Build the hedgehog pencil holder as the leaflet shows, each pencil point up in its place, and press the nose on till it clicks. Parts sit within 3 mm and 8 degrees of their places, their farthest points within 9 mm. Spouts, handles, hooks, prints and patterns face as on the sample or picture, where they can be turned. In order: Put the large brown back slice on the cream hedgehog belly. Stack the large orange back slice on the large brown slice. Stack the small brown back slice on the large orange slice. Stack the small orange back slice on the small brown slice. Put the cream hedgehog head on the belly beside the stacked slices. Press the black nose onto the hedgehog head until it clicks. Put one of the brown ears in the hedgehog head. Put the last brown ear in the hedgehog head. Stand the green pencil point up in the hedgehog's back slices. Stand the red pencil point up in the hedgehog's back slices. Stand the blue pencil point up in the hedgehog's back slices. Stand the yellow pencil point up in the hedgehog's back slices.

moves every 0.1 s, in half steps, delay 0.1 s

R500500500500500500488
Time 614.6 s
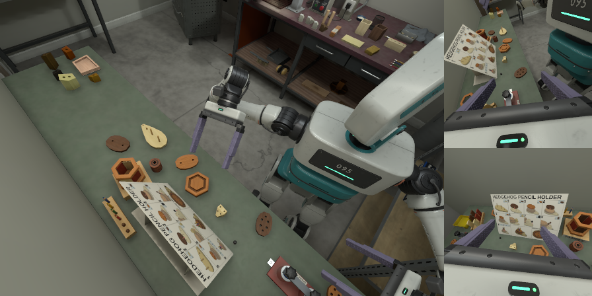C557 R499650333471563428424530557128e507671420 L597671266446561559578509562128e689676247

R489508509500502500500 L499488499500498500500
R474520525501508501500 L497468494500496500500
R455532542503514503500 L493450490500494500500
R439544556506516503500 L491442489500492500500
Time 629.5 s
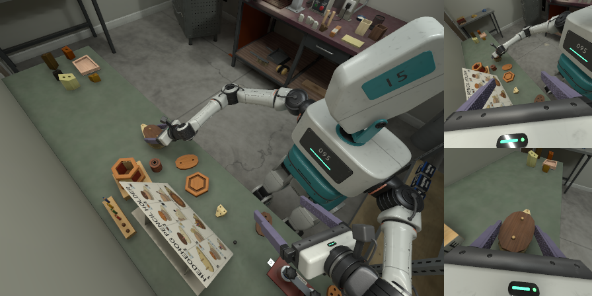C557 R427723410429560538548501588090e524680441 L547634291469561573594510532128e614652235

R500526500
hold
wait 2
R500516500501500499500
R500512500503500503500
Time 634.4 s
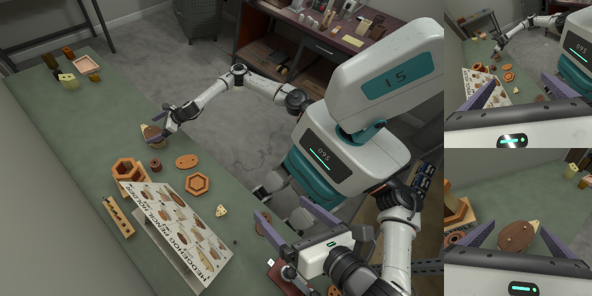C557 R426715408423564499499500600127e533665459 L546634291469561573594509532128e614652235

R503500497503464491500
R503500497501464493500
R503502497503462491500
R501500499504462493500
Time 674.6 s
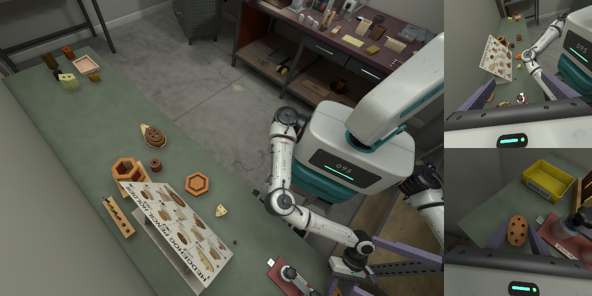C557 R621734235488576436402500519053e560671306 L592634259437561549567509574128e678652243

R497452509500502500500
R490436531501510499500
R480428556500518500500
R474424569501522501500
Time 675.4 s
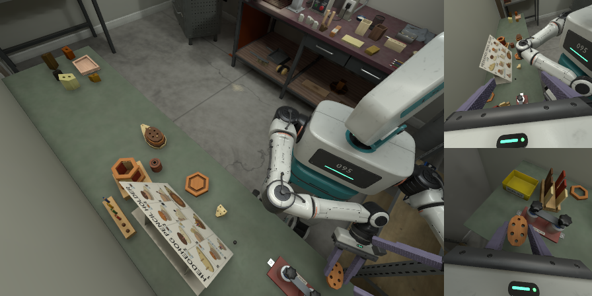C557 R611708255475576440408501539053e554656305 L592634259437561549567509574128e678652243

R414472570501526501500e458406524
R409482565501526501500e457410531
R406492562501526501500e456416538
R401498558501526501500e452432542
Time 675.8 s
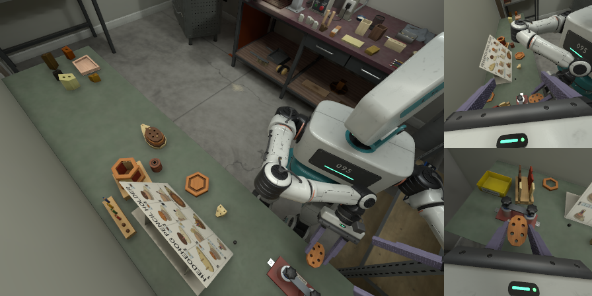C557 R594702270465576445417501555053e545636310 L592634259437561549567509574128e678652243

R400502554503524500500e440464543
R397504548503524500500e432488543
R394506543501526501500
R393508531501526501500
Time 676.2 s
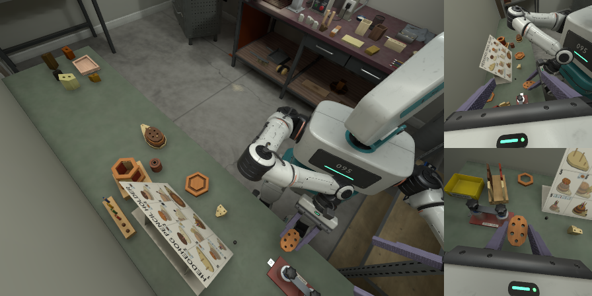C557 R572703281456576453428501569053e533627319 L592634259437561549567509574128e678652243

R393510520501524501500
R395516503500522500500
R403518489499522501500
R423514485499518501500e468508533
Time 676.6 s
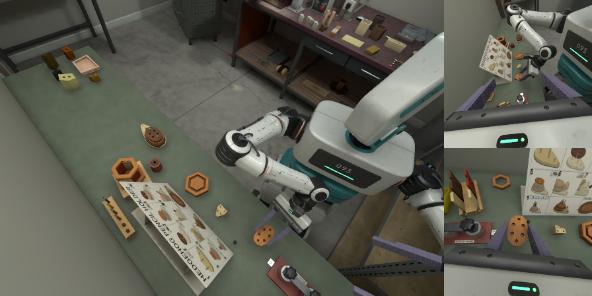C557 R549706284448577462441501581053e517630331 L592634259437561549567509574128e678652243

R447510489500512500500e481502523
R473504494
hold
hold
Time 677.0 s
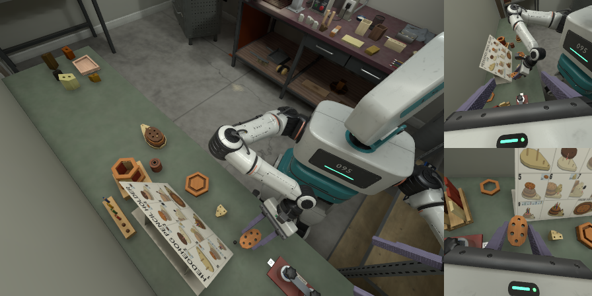C557 R539708282446577466447501585053e512631337 L592634259437561549567509574128e678652243

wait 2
B500500499
B500500492
B500500480
R499500501 B500500465
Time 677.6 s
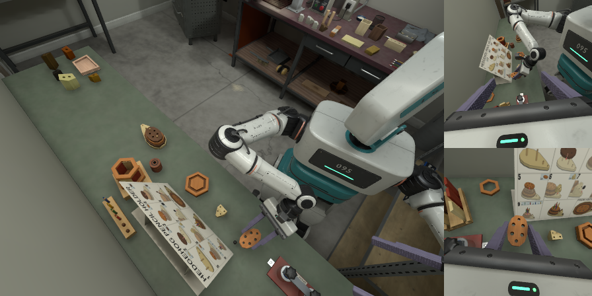C557 R539707283445577466448500585053e512631338 L591634259438561549567509573128e677652242

L496500502 B500500452
R497500503 B500500441
B500500434
L499500501 B500500429
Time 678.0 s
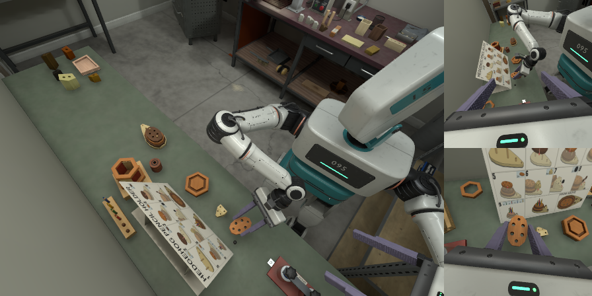C557 R528708297441577474460501592053e510631355 L577634266445561558577509563128e660652237

B500500428
B500500430
R500500500501502501500 B500500435
B500500443
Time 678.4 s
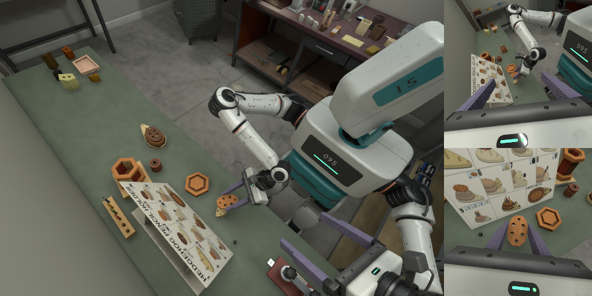C557 R517708320437577487481501598053e511631381 L557634280459561568589509545128e633652234

B500500454
R501500499 L501500499 B500500466
B500500480
L503500497
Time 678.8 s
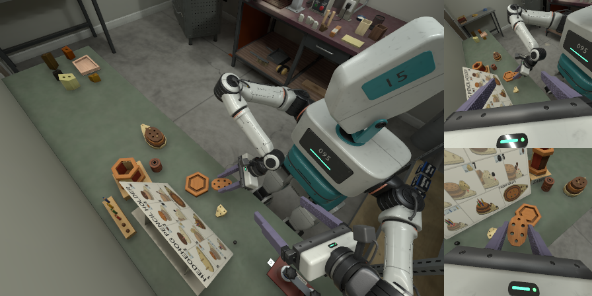C557 R512708337435576497496500600053e515631397 L546634291469561573594509532128e614652235

R500500497500498500500
hold
R500500500
hold
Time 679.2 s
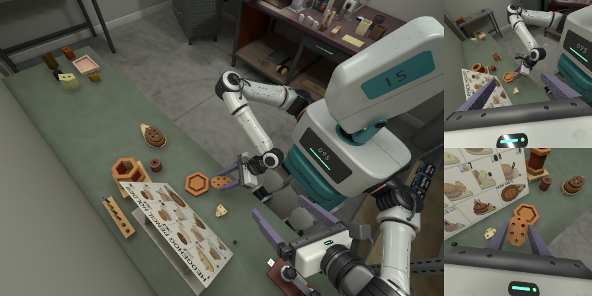C557 R512708338435576498496500600053e516631399 L546634292470561574595509531128e613652235

hold
R482500516500504500500
R461502532500510500500
R439502550500516500500
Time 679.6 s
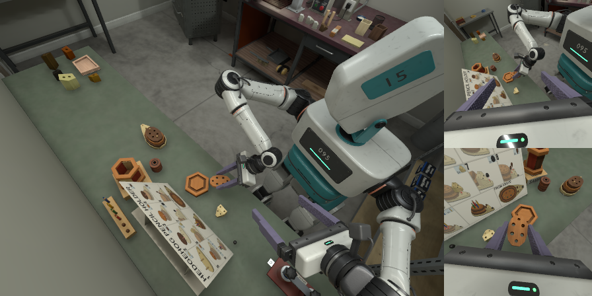C557 R509708341436576499499500600053e515631400 L546634292470561574595509531128e613652235

R425502562500520500500
R418502566500522500500e502506568
R417502567501524501500e503506564
R417502567501524501500e505510559
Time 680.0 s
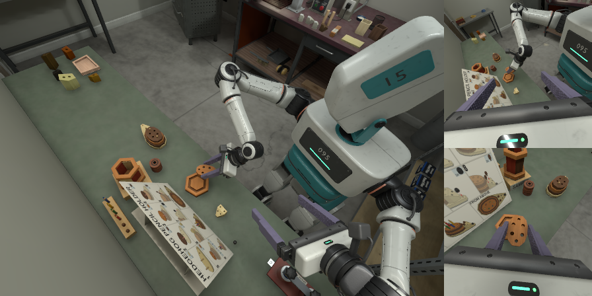C557 R493708354436577509514500599053e515633415 L546634292470561574595509531128e613652235

R419502569500522500500e509508555
R417502567499522501500
R419502569500522503500
R420502567501522501500
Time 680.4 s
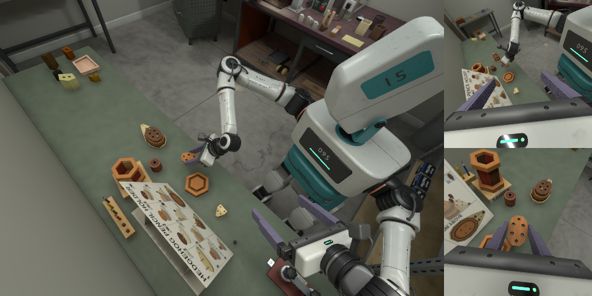C557 R475709369439577520531500595053e517635427 L546634292470561574595509531128e613652235

R420502567501522501500
R419502569500522500500e505506518
R417502567499522501500e503502511
R418500566500522503500
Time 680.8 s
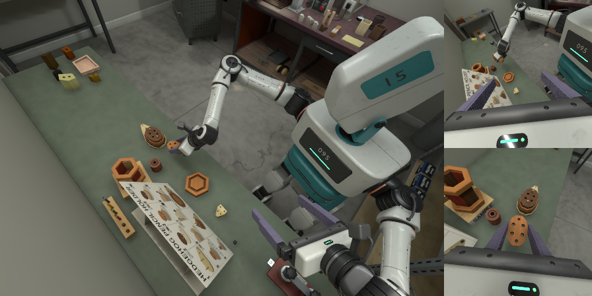C557 R457709385443577530547500589053e518638433 L546634292470561574595509531128e613652235

R421502566501522501500
R420502565500522500500
R420502565500522503500
R424504560500520503500
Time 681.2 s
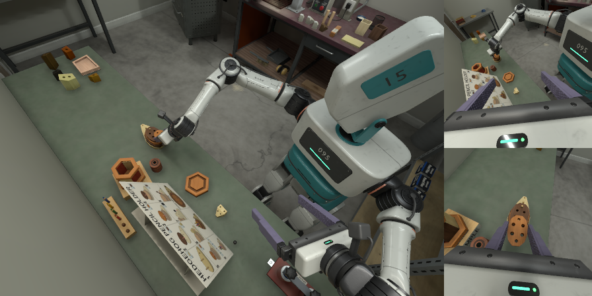C557 R439710399449577540561500579053e517640432 L546634292470561574595509531128e613652235

R434506553500518503500
R457516534501512501500
R481526512
R494518500
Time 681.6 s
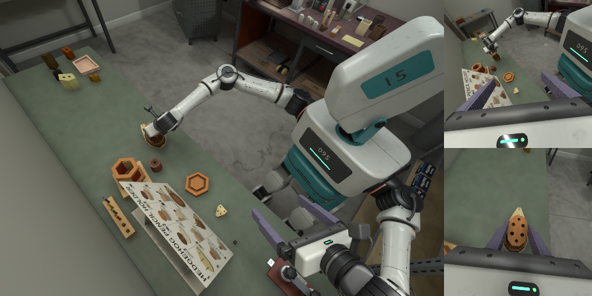C557 R428713410454576546570499571053e515644427 L546634292470561574595509531128e613652235

R499506499499500501500
hold
hold
hold
hold
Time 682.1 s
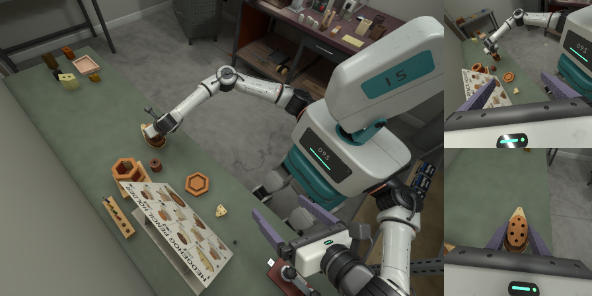C557 R427714410453576545570500571053e515645426 L546634292470561574595509531128e613652235

R503506500
R504510501500500497500
R501514501
R500514500
R501518499
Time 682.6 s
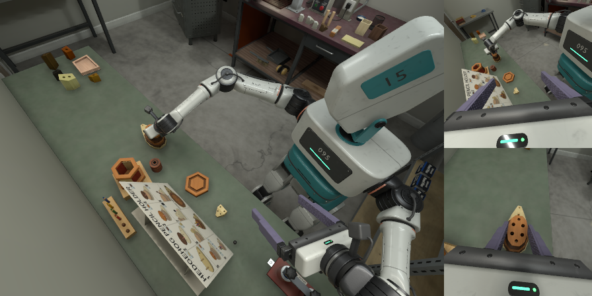C557 R428716410454577545570500571053e514646426 L546634292470561574595509531128e613652235

R501524499
R500532500
R500536500e498506493
R500530500
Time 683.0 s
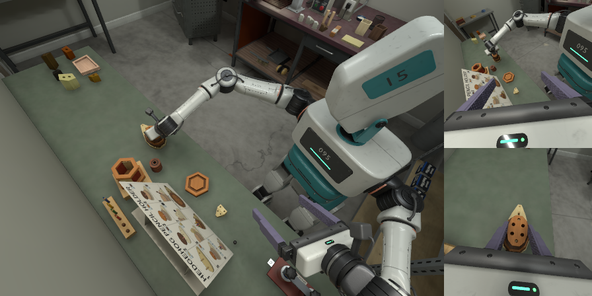C557 R428719410454576546570500571053e514647425 L546634292470561574595510531128e613652235

hold
hold
R500512500
R500504500500500497513
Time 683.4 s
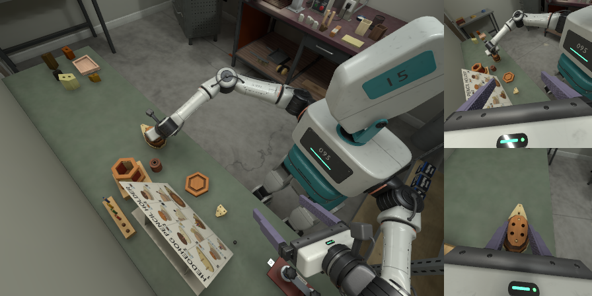C557 R428719410453576546570500571053e514647425 L546634292470560574595510531128e613652235

R501502499
hold
hold
hold
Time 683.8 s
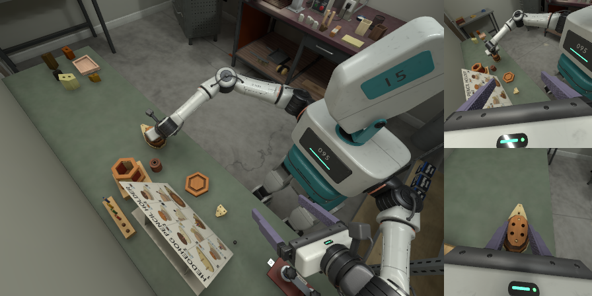C557 R428720410454576546570500571056e514646425 L546634292470561574595509531128e613652235

R499500499
hold
hold
hold
R501478499500498500500
